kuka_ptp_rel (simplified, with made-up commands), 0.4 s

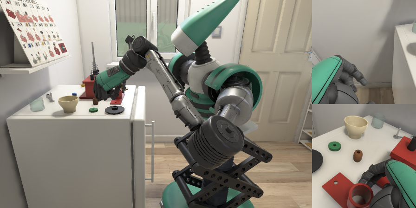R joints -2 65 41 131 89 -76 30, 449 -287 893, -3 42 -91, 100 9 1, 41, tips 15 18 124, 24 74 125, 6 74 125, -10 40 66, -21 39 59. L joints 92 50 -44 125 68 -92 79, 519 98 991, 7 -42 -91, -99 -13 -1, 18, tips 15 -23 124, 15 -70 126, 7 -43 74, -10 -40 66, -22 -39 60. Torso joints 114. Base. Camera 539 794 1219, -25 -90 -35, -96 27 2

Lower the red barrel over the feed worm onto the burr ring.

R: PTP_REL {A1 3.69, A2 4.37, A3 1.21, A4 -2.62, A5 4.35, A6 -2.03, A7 1.46}
R: GRIP(23.8)
R: SET_thumb({thumb_x 1.2, thumb_y 10.7, thumb_z -3.4})
R: SET_index({index_x -1.0, index_y -7.9, index_z -2.3})
R: SET_middle({middle_x -0.9, middle_y -5.5, middle_z -1.6})
R: SET_ring({ring_x 0.0, ring_y -0.4, ring_z -2.6})
R: SET_little({little_x 1.0, little_y 0.6, little_z -2.6})
L: PTP_REL {A1 -0.03, A2 0.07, A3 0.04, A4 0.05, A5 0.03, A6 0.03, A7 0.00}
L: GRIP(18.8)
